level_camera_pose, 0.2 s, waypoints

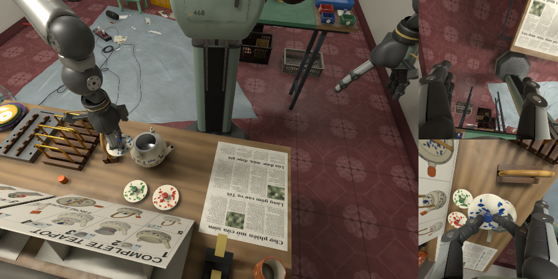R -270 538 374, -1 100 -1, -25 0 97, 12, tips 0 -16 144, 23 87 141, 0 14 146, -23 84 143. L 435 415 462, 0 100 0, -100 0 5, 126, tips 0 76 145, 23 -74 147, 0 -74 147, -23 -74 147. Base. Camera 1506, 0 82 57, 100 0 0
R432635343499600499475500597012t500500500i500500500m500500500r500500500 L609604366500600500400500505126t500500500i500500500m500500500r500500500 B500500500

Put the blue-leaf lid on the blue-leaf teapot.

R438633349499600501452499587000t500512495i500501499m500482492r500504497
